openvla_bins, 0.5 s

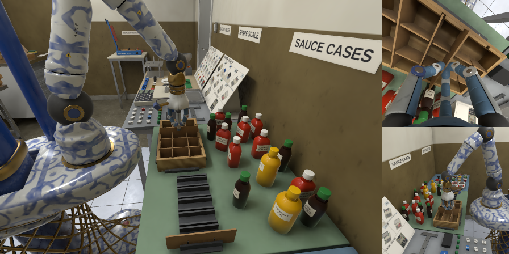R -51 -2 723, -1 86 51, -11 -51 85, 0, tips 0 -9 146, 6 4 146, -6 4 146. Base. Camera 465, 0 -85 -53

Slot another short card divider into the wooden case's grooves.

128 141 136 128 128 128 2 128 128 128 128 128 128 128 128 128 128 128 128
